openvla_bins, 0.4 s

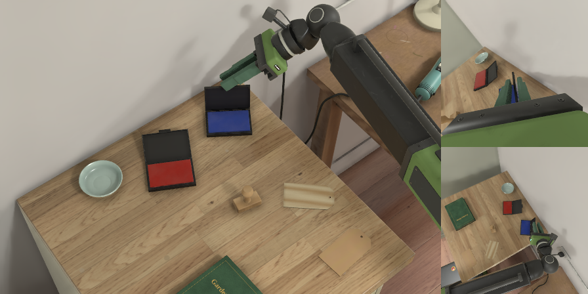R 15 -151 1653, -80 46 38, -7 -71 71, 16. Camera 1359, -1 -57 -82

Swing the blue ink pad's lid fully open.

129 126 135 136 130 124 37
